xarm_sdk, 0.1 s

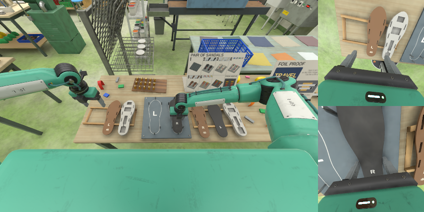R 462 -126 825, 0 -2 -100, 0 -100 2, 70. L 455 358 1012, -1 0 -100, -4 -100 0, 86. Base. Head 0 57. Camera 125 1 1504, 55 0 -84, 0 -100 0
right.set_servo_cartesian([462.3, -126.1, 825.5, 178.9, 0.1, 0.0])
right.set_gripper_position(541)
left.set_servo_cartesian([454.7, 358.0, 1012.0, 179.9, 0.3, -2.1])
left.set_gripper_position(665)
base.move(0.0, 0.0, 0.0)
head.move(0.0, 56.8)

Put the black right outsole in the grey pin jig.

right.set_servo_cartesian([463.3, -126.4, 824.8, 178.8, 0.0, 0.0])
right.set_gripper_position(649)
left.set_servo_cartesian([454.6, 358.0, 1011.9, 180.0, 0.3, -2.1])
